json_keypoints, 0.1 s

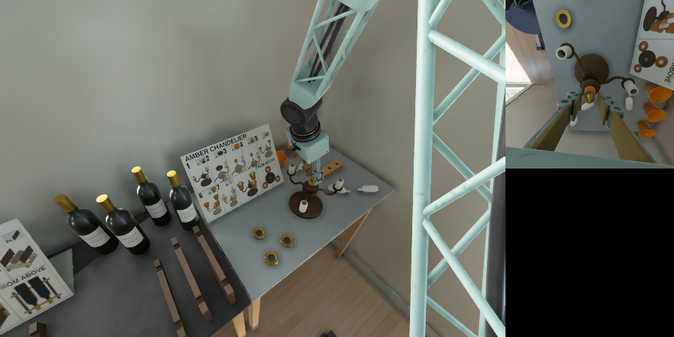R 674 170 196, 23 -26 -94, 75 66 0, 39. Base. Camera 59 233 780, 69 20 -69, 28 -96 0
{"arm": {"points": [646.8, 200.5, 308.6, 651.5, 149.9, 195.8, 696.3, 189.1, 195.8]}, "base": [0.0, 0.0, 0.000]}

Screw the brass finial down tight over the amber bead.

{"arm": {"points": [655.5, 186.5, 311.6, 653.4, 145.9, 194.9, 696.1, 187.4, 194.8]}}
